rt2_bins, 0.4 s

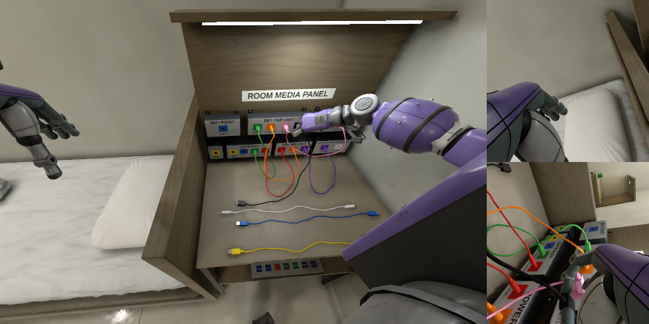R 510 -487 997, 64 -22 -73, 37 93 4, 7, tips 17 31 107, 27 60 109, 6 46 62, -10 44 55. L 468 152 1187, 0 0 -100, -100 0 0, 96, tips 15 12 123, 21 -106 124, 4 -106 125, -13 -107 122. Base. Head -27 46. Camera 131 -36 1376, 62 -31 -72, -45 -89 0

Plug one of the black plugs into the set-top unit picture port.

0 129 128 128 128 128 128 255 129 128 128 128 128 128 128 128 128 128 128 129 128 128 128 128 128 128 0 128 128 128 128 128 128 128 128 128 128 128 128 128 128 128 128 128
